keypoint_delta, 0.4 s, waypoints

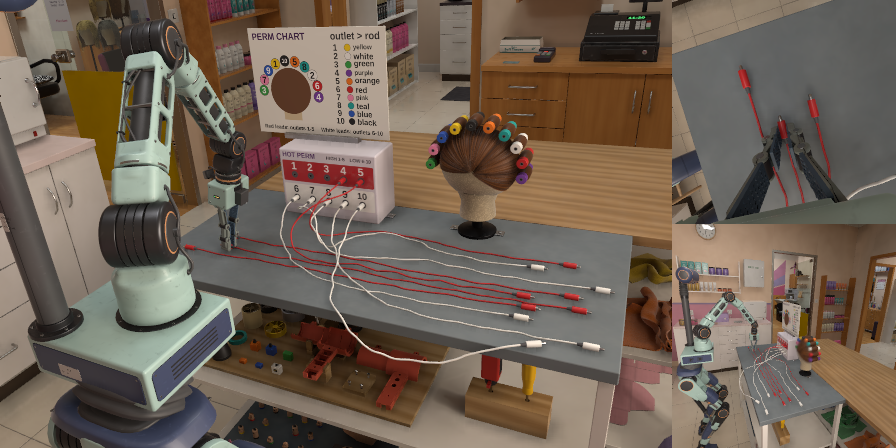R -336 679 1361, -16 98 8, 46 1 89, 12. Base. Camera 702, -3 43 90, 100 8 0

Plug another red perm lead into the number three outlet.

R535443502512499530514499498
